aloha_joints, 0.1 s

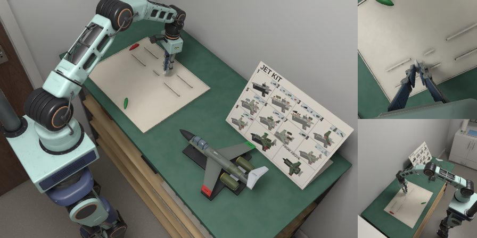R joints -17 61 -4 65 8 61 21, 606 171 69, -13 3 -99, 18 98 0, 13. Torso joints 456. Base. Camera -74 -754 1203, 38 47 -80, 78 -62 0
[-0.297, 1.065, -0.070, 1.137, 0.140, 1.066, 0.362, 0.10, 0.456, 0.000, 0.000, 0.000]

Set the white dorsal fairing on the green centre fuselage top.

[-0.232, 0.960, -0.052, 1.263, 0.083, 1.055, 0.169, 0.08, 0.456, 0.000, 0.000, 0.000]
